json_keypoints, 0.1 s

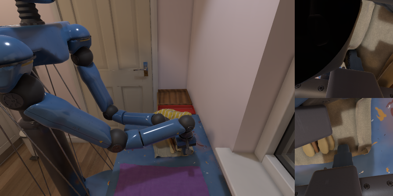R 631 -15 836, 5 15 -99, 98 17 8, 0. L 660 92 845, 76 13 -64, -63 -11 -77, 20. Base. Camera 494 -612 1504, -7 87 -48, 100 6 -5
{"right": {"points": [624.4, -33.2, 954.1, 620.9, -17.2, 834.8, 640.5, -13.8, 836.4]}, "left": {"points": [569.8, 75.9, 921.7, 647.7, 89.8, 829.2, 673.3, 94.3, 860.3]}, "base": [0.0, 0.0, 0.000]}

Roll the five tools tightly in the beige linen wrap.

{"right": {"points": [624.6, -33.3, 951.6, 620.3, -17.3, 832.2, 641.5, -13.6, 833.9]}, "left": {"points": [568.2, 75.9, 917.6, 648.1, 90.2, 827.5, 669.3, 94.0, 853.3]}}
